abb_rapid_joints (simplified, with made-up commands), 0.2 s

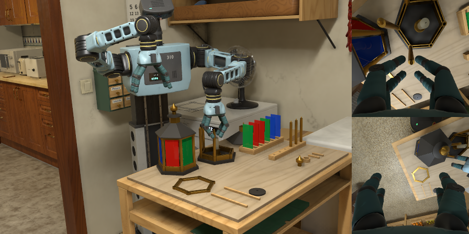R joints 117 39 -97 78 -72 104 130, 524 -220 374, 0 0 -100, 0 100 0, 112, tips 19 -66 131, 19 66 131, -19 66 131, -19 -66 131. L joints 84 17 -89 76 -96 88 138, 521 43 148, 0 1 -100, 20 98 1, 18, tips 19 17 132, 19 -17 131, -19 -17 131, -19 17 131. Torso joints 756. Base. Camera 1912 -742 616, -89 39 -24, 42 91 -6
T_ROB_R: MoveAbsJ [116.7,38.9,-97.2,77.8,-71.6,103.7,129.9], v10, fine, tool0;
T_ROB_R: g_MoveTo 111.7;
T_ROB_R: Set_thumb [18.6,-65.9,131.2];
T_ROB_R: Set_index [18.6,65.7,131.2];
T_ROB_R: Set_middle [-18.6,65.7,131.2];
T_ROB_R: Set_ring [-18.6,-65.7,131.2];
T_ROB_L: MoveAbsJ [83.9,17.0,-89.3,76.4,-95.9,87.9,137.7], v10, fine, tool0;
T_ROB_L: g_MoveTo 17.9;
T_ROB_L: Set_thumb [18.6,17.0,131.6];
T_ROB_L: Set_index [18.6,-17.1,131.1];
T_ROB_L: Set_middle [-18.6,-16.6,130.9];
T_ROB_L: Set_ring [-18.6,16.6,131.1];
Set_torso [756.1];
Set_base [0.0,0.0,0.0];

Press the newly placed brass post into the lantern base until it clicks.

T_ROB_L: MoveAbsJ [82.5,16.9,-90.0,76.2,-96.9,86.4,137.7], v50, fine, tool0;
T_ROB_L: g_MoveTo 18.3;
T_ROB_L: Set_thumb [18.6,17.3,131.7];
T_ROB_L: Set_index [18.6,-16.9,131.1];
T_ROB_L: Set_middle [-18.6,-17.6,131.5];
T_ROB_L: Set_ring [-18.6,16.7,131.4];
Set_base [-0.1,0.0,0.0];
